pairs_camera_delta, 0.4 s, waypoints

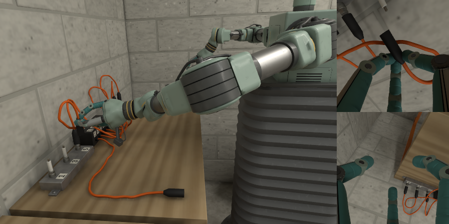R 156 -234 1319, -47 73 50, -37 36 -86, 70, tips 0 -43 147, 37 22 147, -37 21 147. L -273 23 716, -97 17 18, -11 35 -93, 7, tips 0 24 144, 4 1 147, -4 4 146. Base. Camera 425, -4 -94 -34

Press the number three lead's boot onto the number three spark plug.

R: position x=-1 y=+0 z=+1 grip=-1 thumb thumb_x=+0 thumb_y=+0 thumb_z=+0 index index_x=+0 index_y=+0 index_z=+1 middle middle_x=+0 middle_y=+0 middle_z=+0 | L: position x=-63 y=+21 z=+4 rotation rx=+0.9 ry=-0.1 rz=+0.3 grip=+40 thumb thumb_x=+0 thumb_y=-30 thumb_z=-19 index index_x=-43 index_y=+21 index_z=-50 middle middle_x=+42 middle_y=+18 middle_z=-47 | base forward=+0 left=+0 turn_left=+0.0
